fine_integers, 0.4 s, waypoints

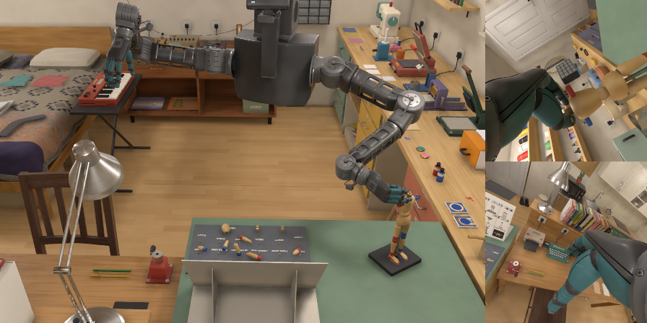R 478 -434 610, 0 0 -100, 100 0 0, 96, tips 15 -12 123, 21 106 124, 4 106 125, -13 107 122. L 461 567 295, -27 95 -14, -96 -27 4, 12, tips 15 -27 124, 15 -67 125, 6 -42 71, -10 -41 65. Base. Camera 1803 394 1186, -82 -24 -52, -28 96 0
47838,-43418,60957,-22209,-22207,-4,9600,1496,-1207,12305,2111,10567,12423,396,10634,12532,-1254,10670,12162,46099,56743,29464,-15143,11861,13508,1209,1486,-2738,12444,1510,-6675,12545,617,-4218,7068,-963,-4060,6480,0,0,0

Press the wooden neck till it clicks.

47841,-43419,60961,-22207,-22205,-6,9600,1492,-1200,12307,2112,10562,12425,393,10631,12533,-1256,10666,12164,46383,55781,31218,-15419,13084,12181,1143,1486,-2760,12444,1476,-6636,12554,651,-4268,7359,-963,-4042,6609,10,3,0
